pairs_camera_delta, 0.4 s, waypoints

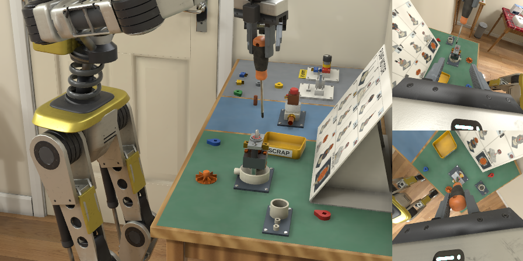R 144 -180 1404, 6 87 49, 77 27 -58, 32. L 174 -220 1620, -11 82 -56, -99 -6 11, 60. Base. Camera 753, 1 -91 -42

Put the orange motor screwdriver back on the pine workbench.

R: position x=+11 y=-10 z=+71 rotation rx=+16.2 ry=-6.5 rz=-14.6 grip=-10 | L: position x=+2 y=-10 z=+2 rotation rx=-2.1 ry=+1.8 rz=+1.2 | base forward=+0 left=+0 turn_left=+0.0
